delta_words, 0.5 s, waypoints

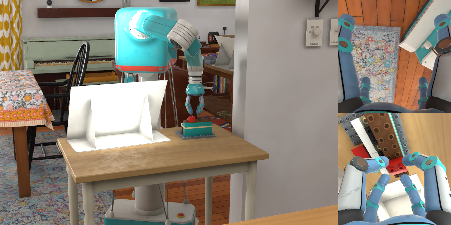R 113 478 2050, -1 100 0, -76 -1 -65, 29, tips 0 -21 123, 24 0 123, 0 22 123, -21 0 124. L -182 864 2720, 6 100 -4, 93 -8 -37, 126, tips 0 73 123, 73 0 123, 0 -73 123, -73 0 123. Base. Camera 1339, 0 23 97, 100 0 0

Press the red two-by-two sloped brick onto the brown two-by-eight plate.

R left 5 down 1 near 1 cw 11 close 17t500510500i492500500m500491500r511500500 L right 0 tipaway 0 B500500500
